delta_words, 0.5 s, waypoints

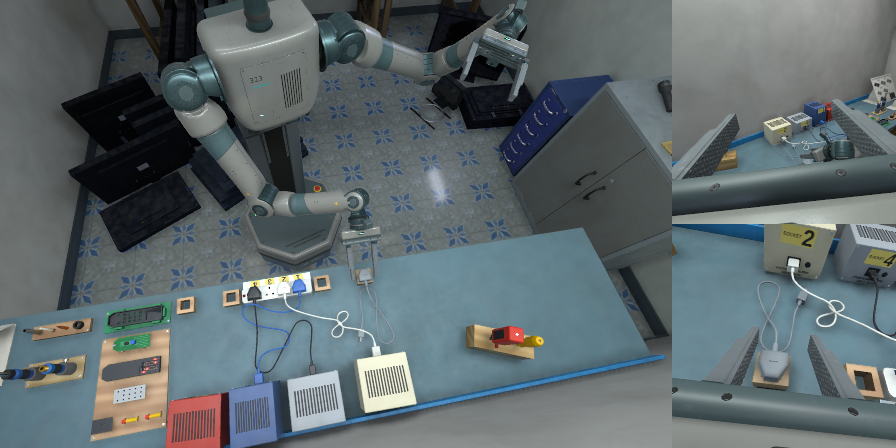R 126 1057 296, 13 60 -79, -99 -1 -17, 68. L 422 601 687, -40 7 -91, -91 -11 39, 128. Base. Camera 1150, 3 91 42, 100 -3 0

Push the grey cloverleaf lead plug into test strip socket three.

R right 10 down 39 away 1 tipaway 0 L away 1 tipaway 0 B500500500
